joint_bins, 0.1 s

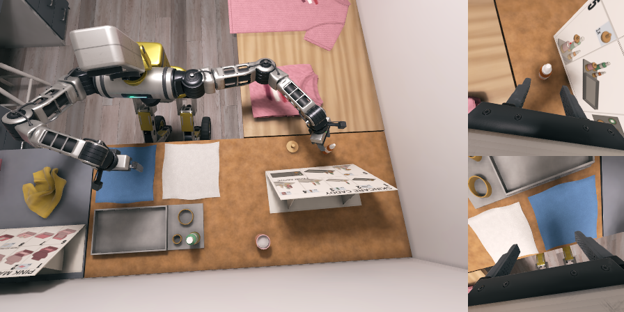R joints 121 16 -93 86 -60 98 -108, 403 -17 226, 0 0 -100, 0 -100 0, 110. L joints 97 108 -84 73 -112 75 -148, 241 790 106, 21 48 -86, 92 -39 0, 59. Torso joints 242. Base. Camera 577 383 1123, -25 1 -97, -2 100 1

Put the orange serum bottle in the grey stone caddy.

128 128 128 128 128 128 128 255 128 127 128 126 128 127 127 138 128 128 128 128
